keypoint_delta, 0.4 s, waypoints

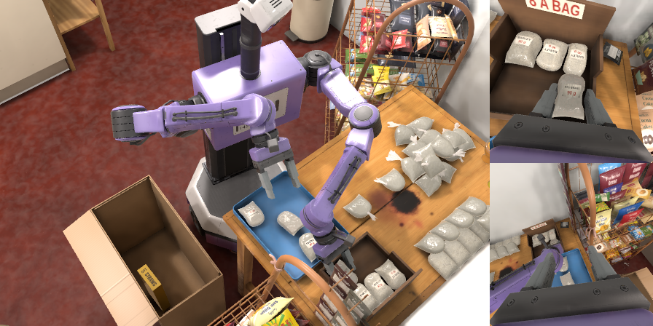R 107 1078 605, 33 67 -66, -90 0 -45, 63. L 303 1381 490, 43 72 -55, -78 0 -62, 52. Base. Camera 2178, 1 85 53, 100 -1 0

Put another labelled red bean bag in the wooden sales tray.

R500500500 L478451520
